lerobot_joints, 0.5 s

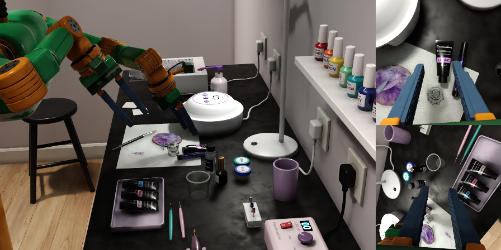R joints 101 63 -78 144 -102 91 152, 359 -165 971, 55 4 -84, -79 -29 -53, 30. L joints 65 12 -71 80 37 -93 -95, 481 75 824, 42 16 -90, 43 -90 5, 43. Torso joints 741. Camera 441 -1157 1391, 3 91 -41, 100 -5 -4
{"right_j1.pos": 100.7, "right_j2.pos": 63.2, "right_j3.pos": -78.3, "right_j4.pos": 144.0, "right_j5.pos": -102.4, "right_j6.pos": 90.9, "right_j7.pos": 152.5, "right_grip.pos": 37, "left_j1.pos": 64.7, "left_j2.pos": 12.2, "left_j3.pos": -70.8, "left_j4.pos": 79.7, "left_j5.pos": 36.9, "left_j6.pos": -93.2, "left_j7.pos": -94.7, "left_grip.pos": 54, "t1.pos": 741.0}

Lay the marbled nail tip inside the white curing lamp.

{"right_j1.pos": 100.8, "right_j2.pos": 63.1, "right_j3.pos": -78.3, "right_j4.pos": 144.0, "right_j5.pos": -102.4, "right_j6.pos": 90.9, "right_j7.pos": 152.5, "right_grip.pos": 37, "left_j1.pos": 61.3, "left_j2.pos": 11.5, "left_j3.pos": -64.4, "left_j4.pos": 85.4, "left_j5.pos": 39.9, "left_j6.pos": -105.3, "left_j7.pos": -75.5, "left_grip.pos": 54, "t1.pos": 741.0}
